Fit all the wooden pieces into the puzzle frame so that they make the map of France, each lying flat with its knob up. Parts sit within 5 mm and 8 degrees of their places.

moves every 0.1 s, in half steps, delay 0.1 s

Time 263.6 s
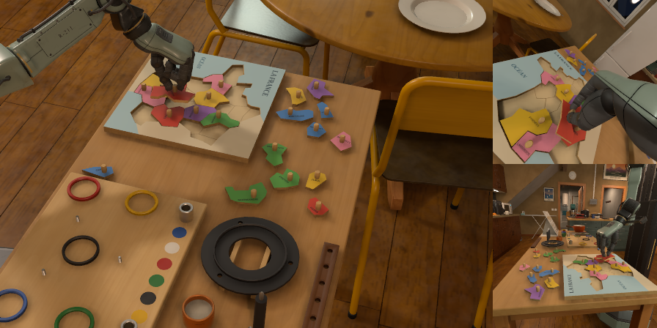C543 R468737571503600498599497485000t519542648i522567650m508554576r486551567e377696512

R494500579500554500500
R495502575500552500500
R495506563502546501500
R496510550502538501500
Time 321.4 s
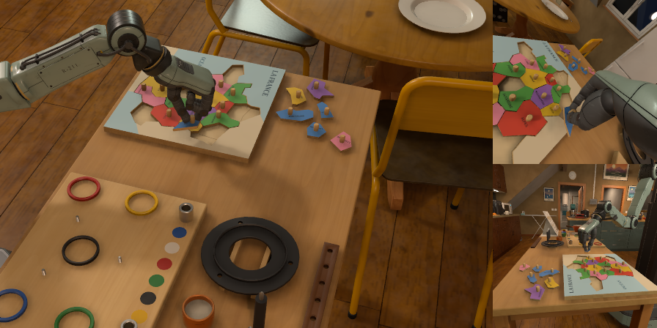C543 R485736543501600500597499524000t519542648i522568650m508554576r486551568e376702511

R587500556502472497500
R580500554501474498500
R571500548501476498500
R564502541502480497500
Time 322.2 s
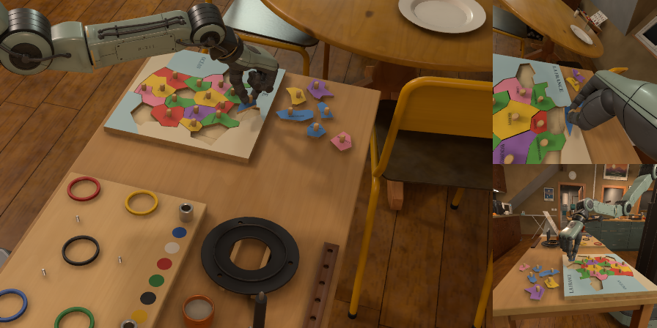C543 R513738561502600501585498553000t519542648i522568650m508554576r486551568e406678519

R507518504
R502516501t502508498i501492498
R500512500501500498500t502505499i500495499
Rt502504499i500496499m500500502r500500501
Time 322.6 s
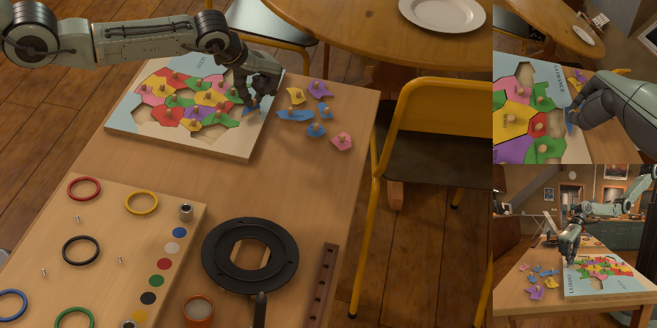C543 R514742562502600501584498554000t520542648i522568650m508554576r486551568e407676520

Rm500500503r500499502
R500500500m500499503r500499503
Rm500499502
hold
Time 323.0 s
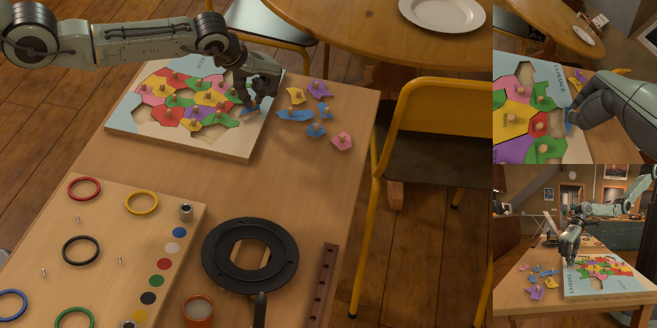C543 R514742562502600501584497554000t520542649i522569650m508553580r486550571e407676519

hold
R500502500500494500500
R501506503497490501500
R501508503
R499508502500498500500
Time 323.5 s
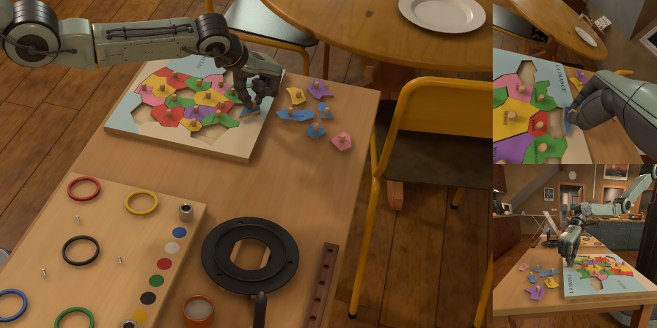C543 R514743562502600500582498558000t520542649i522569650m508553580r486550571e408674520

R500508500
R501510498
R501508498t500504499m500500501r500500501
R500506500
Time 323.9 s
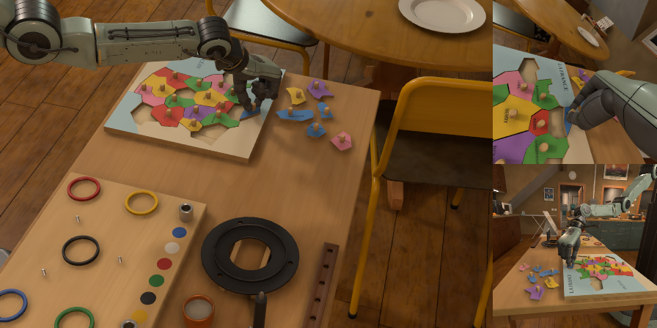C543 R514745562502600500581498558000t520542649i522569650m508553580r486550571e409674520

hold
hold
hold
hold
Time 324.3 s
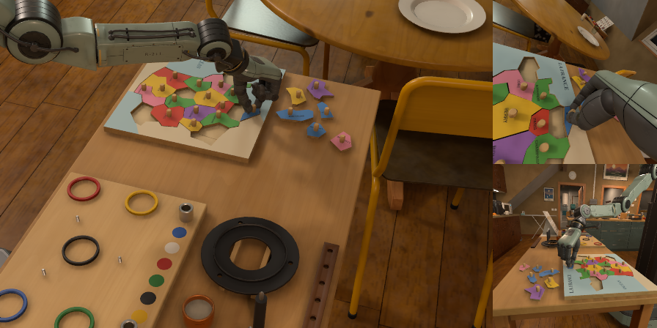C543 R514746562502600500582498558000t520542649i522568650m508553581r486550572e409674520

hold
R498500499500498500500t500502499i501498499
Rt501500500i500499500
R500500500t500499500i500501500
hold
Rt500499500i500501500
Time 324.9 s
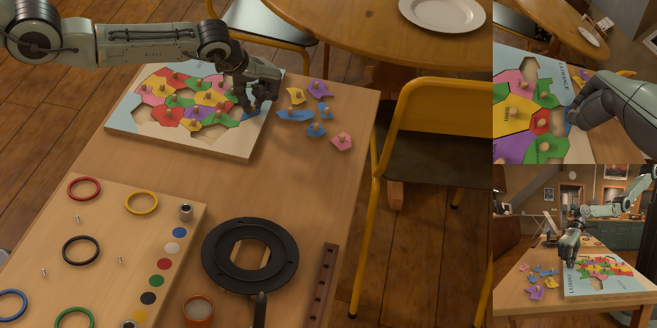C543 R514746562502600501581498559002t520540649i522569650m508553581r486550572e409674520

Rt500499500i500502500
Rt500495500i499505500
Rt500496500i499506500m500499504r500499504
Rt500498500m500498505r500499506
R500496500m500499504r500499506
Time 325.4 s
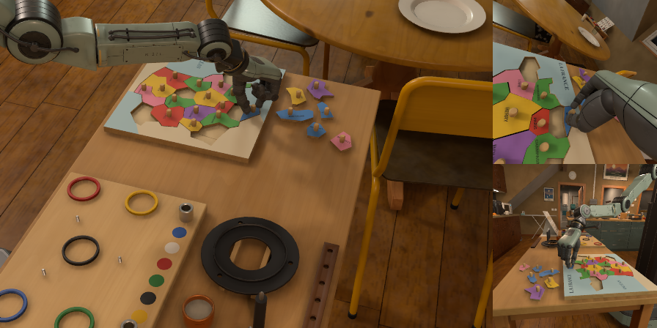C543 R514746562502600500581498559008t520536649i521575650m508552583r486550574e409674520

R500484500m500500503
R500468500m500500503r500499502
R500454500m500501503
R500450500499500502500
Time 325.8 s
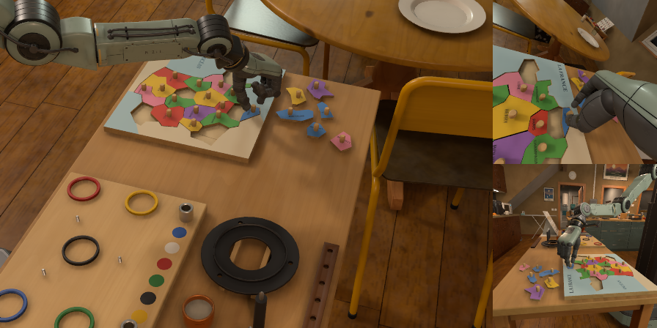C543 R514741562503600500581498559008t520536649i521576650m508551588r486548579e408675519

R500460500498500503500
R500474500498500503500m500501501
R500486500
hold
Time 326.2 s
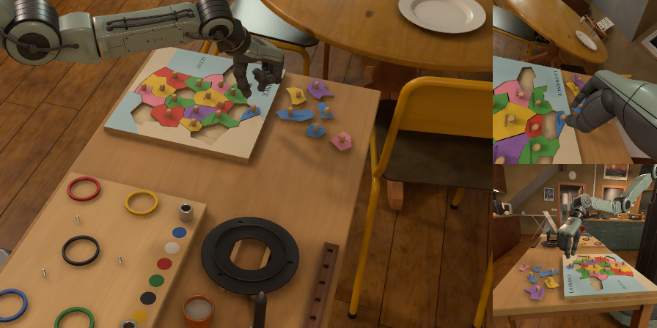C543 R514733562501600499581500559009t520536649i521576650m508552589r486548579e408674520

hold
hold
B502500500
B509500500
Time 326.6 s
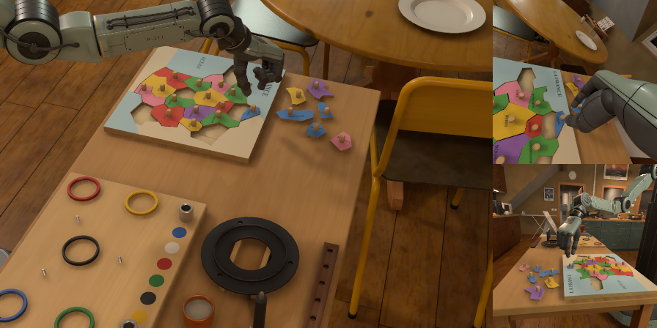C543 R514733562501600499581500559009t520536649i521576650m508553590r486548579e409674520

B520500501
B530500501
B538500502
B546500502
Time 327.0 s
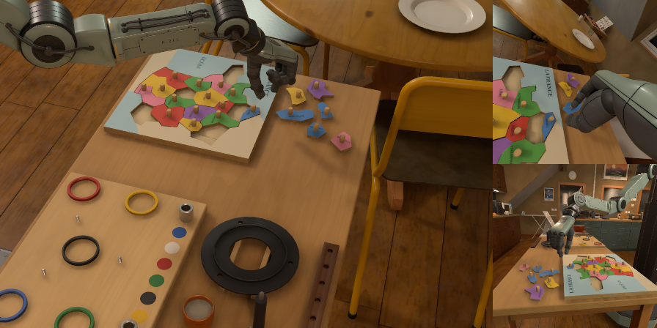C543 R526733558501600499581500558009t520536649i521576650m508553590r486548579e420674516

B552500502
B555500502
B557500502
B557500501
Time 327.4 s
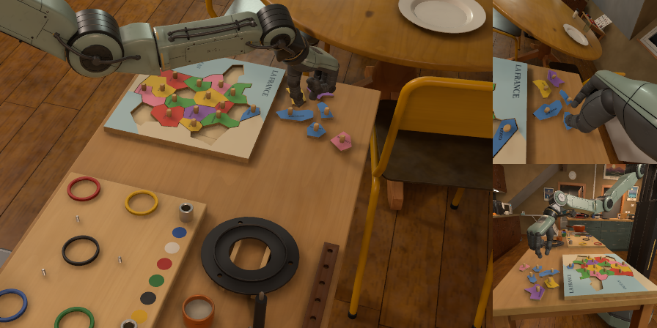C543 R549733552501600499581500559009t520536649i521576650m508553590r486548579e444674510

B556500501
B553500500
B548500500
B541500500
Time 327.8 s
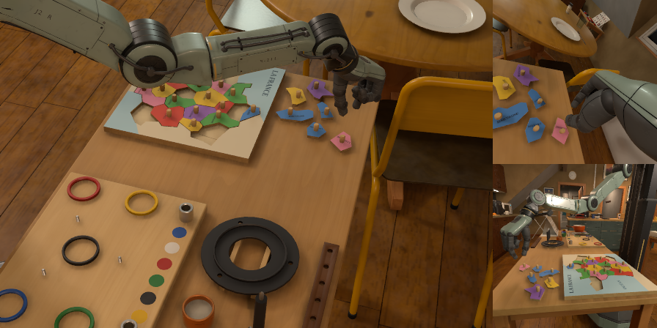C543 R572733546501600499581500559009t520536649i521576650m508553590r486548579e467674503

B532500500
B523500500
B513500500
hold
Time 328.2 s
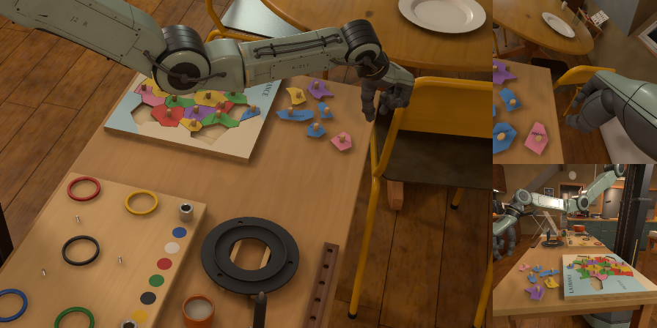C543 R583733544500600499581500559009t520536649i521576650m508553590r486548579e477674501

hold
hold
hold
hold
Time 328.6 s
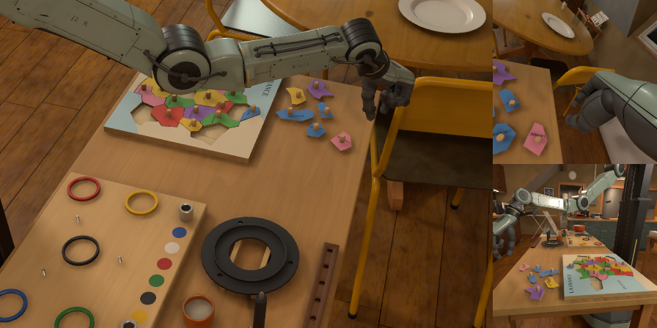C543 R582732544501600499581500559009t520536649i521576650m508553590r486548579e477674501

hold
hold
hold
R494502498500506500500
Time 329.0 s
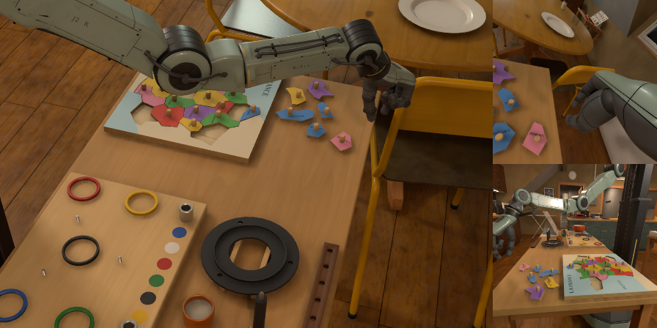C543 R582733543501600499581500559009t520536649i521576650m508553590r486548579e477674501

R486504496500514500500
R474506495500524500500
R467506496500532500500
R459508493500542500500
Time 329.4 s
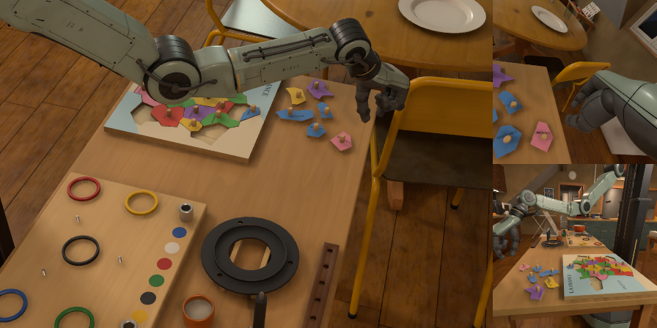C543 R577734542501600500590500544009t520536649i521576650m508553590r486548579e469682501

R453510491500548500500
R453514491499546502500
R460516491499542502500
R469518492500538500500
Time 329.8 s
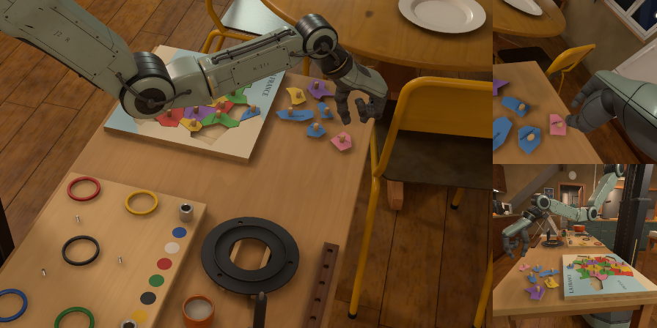C543 R568736540500600500599500510009t520536649i521576650m508553590r486548579e458691503

R476520497500530500500
R487518499499522502500
R494518498499516502500
R498516499
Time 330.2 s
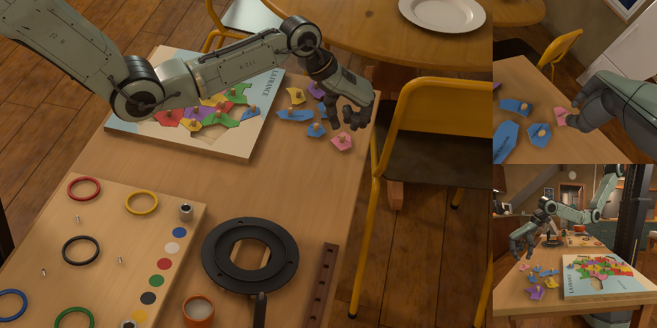C543 R564740540500600500600500491009t520536649i521576650m508553590r486548579e455693504

R500512500
R500506500500500500500
hold
hold
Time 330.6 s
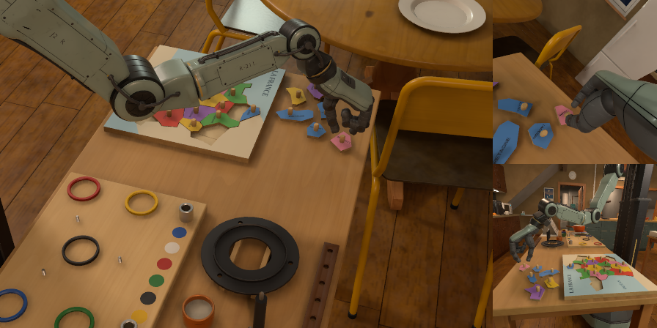C543 R564742540500600500600500491009t520536649i521576650m508553590r486548579e455693504

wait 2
R500508500
R500518500
R500520500
R500518500t499502500i500497500
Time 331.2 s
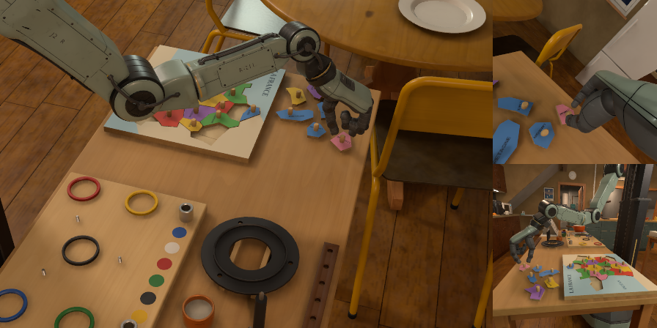C543 R564745540500600500600500491009t520536649i521576650m508553590r486548579e455693504

R498514499t499505500i500494500
R498510499t500505500i501494500
R500504500t500505500i501493500
Rt500505500i501494500
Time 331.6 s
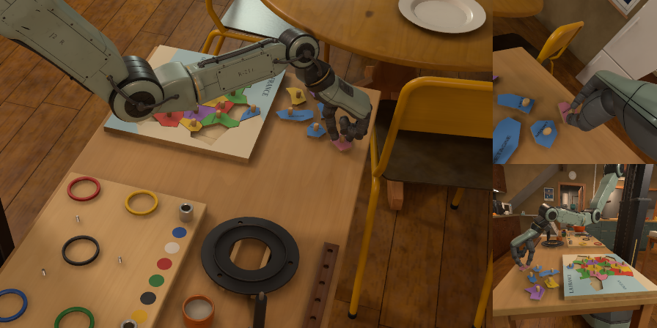C543 R564748540500600500600500491002t519541649i521570651m508553590r486548579e454694504

Rt500501499i500497499
Rt501505498i501494497m500500499r500500499
R500498500t501509497i501491496m500499496r500500496
R500488500t501511497i501490497
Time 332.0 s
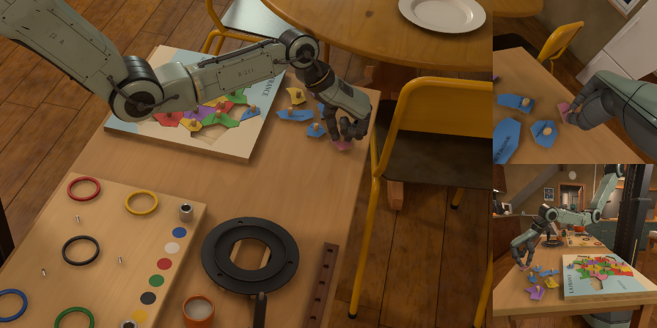C543 R564748540500600500600500491000t519541649i522568650m508553589r486548579e454694504

R500474500500498500500m500500496r500500496
R494464501500488500500i502490497m500500496r500500497
R486460500500476500500m500500496r500500497
R464464501499462497500m500500496r500501497
